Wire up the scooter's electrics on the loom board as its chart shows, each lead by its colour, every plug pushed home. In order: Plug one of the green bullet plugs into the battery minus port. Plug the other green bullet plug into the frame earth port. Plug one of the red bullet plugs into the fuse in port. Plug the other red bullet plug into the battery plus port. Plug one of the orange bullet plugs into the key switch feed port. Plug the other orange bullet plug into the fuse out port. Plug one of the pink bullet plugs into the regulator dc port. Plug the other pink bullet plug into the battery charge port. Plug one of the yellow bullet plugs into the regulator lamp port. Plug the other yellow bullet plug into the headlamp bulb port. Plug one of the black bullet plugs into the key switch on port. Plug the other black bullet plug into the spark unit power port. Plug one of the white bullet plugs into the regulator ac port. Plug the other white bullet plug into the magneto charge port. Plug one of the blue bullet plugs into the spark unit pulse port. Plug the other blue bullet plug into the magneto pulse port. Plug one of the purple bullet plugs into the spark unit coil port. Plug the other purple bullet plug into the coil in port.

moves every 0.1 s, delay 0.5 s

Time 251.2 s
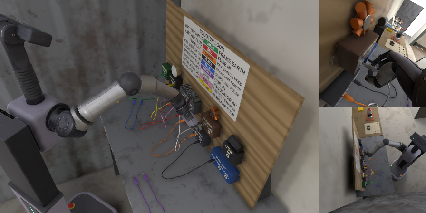C540 R550719465540590516538500408002t514527590i516547592m505537556r492535549e475637442

R500499501501500498500t502508497i502492496
R500499501504500490500t503516492i503485490m500500501r500500501
R500499501508500481500t504523485i505479483m500500501
R500499501511500473500t504523485i504479483r499500500
R499499502512500471500m501500500r500500499
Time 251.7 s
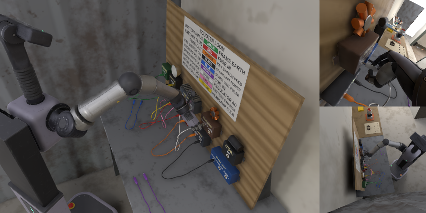C540 R550719465540590517539500408002t514528590i516546591m505538554r492536547e475637442

R500498503510499478500i505479483
R502498504506499486500t506523484
R504498505
R505497506t506524483i505478482m499500501
R507497508
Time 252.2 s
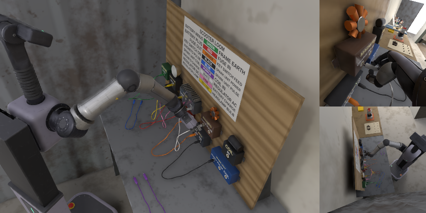C540 R551720465559577524538499408000t513530590i516545591m505538553r491536548e472635446

R507498508
R508498508
R509498509
R510498510
R511498511
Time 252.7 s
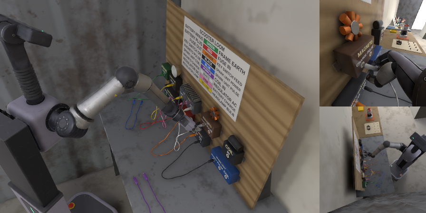C540 R552720466568568528538499408000t512530590i516545591m505539551r492536547e471636450

R511499511
hold
hold
hold
hold
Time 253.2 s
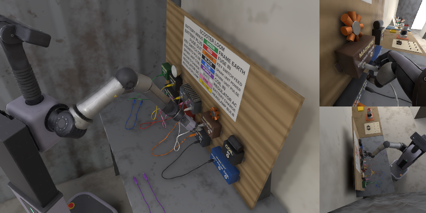C540 R553720466568568527538499407000t511530590i516545591m505539551r492536547e472637450

R504499505t507522485i504481485
R498499501501499499500t506512493i502491493m500498505r500499504
R494499499503500493500t505498500i500505500m500497509r500498506
R489499498506500486500t504494500i498510501m500499508r500499505
R487500497508500481500t504494500i498511501m500499507r500499506
